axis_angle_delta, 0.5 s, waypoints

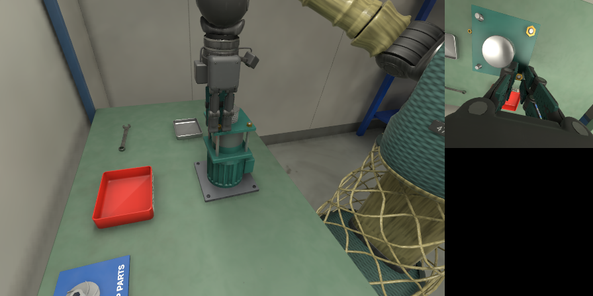R 687 -225 986, 0 0 -100, 21 98 0, 16. Camera 869 151 1234, -37 -70 -61, -90 43 5

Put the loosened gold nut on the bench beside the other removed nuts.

position: 0.0 0.0 0.0; rotation: 0.01 0.02 1.00 0.4; gripper: 0.0
